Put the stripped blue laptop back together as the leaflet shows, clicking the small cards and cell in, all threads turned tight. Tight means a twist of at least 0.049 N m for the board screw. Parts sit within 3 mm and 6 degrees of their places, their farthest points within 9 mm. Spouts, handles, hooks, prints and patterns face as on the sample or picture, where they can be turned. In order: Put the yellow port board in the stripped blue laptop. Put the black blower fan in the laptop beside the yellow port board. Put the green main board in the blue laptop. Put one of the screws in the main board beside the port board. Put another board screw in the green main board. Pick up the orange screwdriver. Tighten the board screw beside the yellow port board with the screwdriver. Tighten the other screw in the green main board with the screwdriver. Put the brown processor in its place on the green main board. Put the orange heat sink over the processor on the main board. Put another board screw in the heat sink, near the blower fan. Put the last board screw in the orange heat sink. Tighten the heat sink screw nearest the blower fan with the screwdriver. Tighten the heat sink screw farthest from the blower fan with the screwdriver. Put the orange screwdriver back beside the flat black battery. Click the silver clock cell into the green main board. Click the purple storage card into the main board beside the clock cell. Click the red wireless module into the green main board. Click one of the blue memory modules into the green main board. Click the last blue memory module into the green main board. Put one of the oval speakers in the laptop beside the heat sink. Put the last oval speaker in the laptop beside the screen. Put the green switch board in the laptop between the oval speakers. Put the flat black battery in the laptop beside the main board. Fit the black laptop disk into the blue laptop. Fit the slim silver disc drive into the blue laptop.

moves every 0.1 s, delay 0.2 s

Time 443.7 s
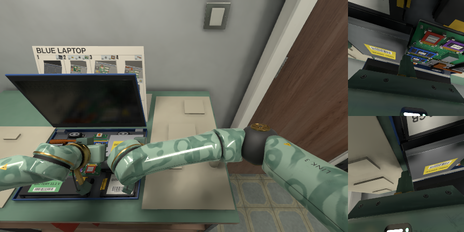C547 R477621317495578562400496497000e552578294 L441620317503578563400506497000e375567251 E499547

hold
hold
R498499498
R498499498500500502500
R498501499 L505501499
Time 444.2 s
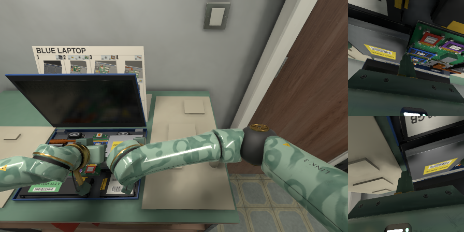C547 R476622317495578562400496497000e551578294 L440621316503578563400506497000e374567251 E499547

R498502499499500502500 L505502499499501499500
R498503498 L505502499
R498504498500499502500 L505502499500501500500
R498505499500499503500 L505503499
